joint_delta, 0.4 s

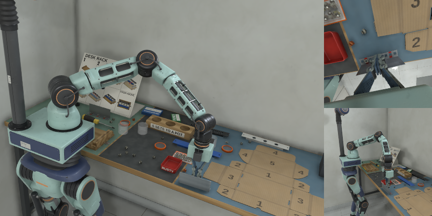R joints 41 70 -54 82 61 60 69, 197 -555 27, -1 0 -100, 4 -100 0, 0. Torso joints 426. Base. Camera -980 -825 962, 83 32 -45, 40 -91 9

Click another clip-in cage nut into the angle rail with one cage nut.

R505511507492504494501501
